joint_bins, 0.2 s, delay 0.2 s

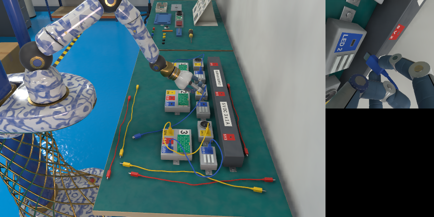R joints -28 54 -9 101 32 -30 -9, 697 166 99, 83 -2 -56, 56 1 83, 20, tips 0 28 102, 13 -1 144, -13 -1 145. Torso joints 589. Base. Camera 581 -858 780, -6 79 -61, 100 6 -2

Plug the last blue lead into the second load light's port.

128 129 128 128 127 128 128 10 128 128 128 128 128 128 128 128 128 128 128 128 128
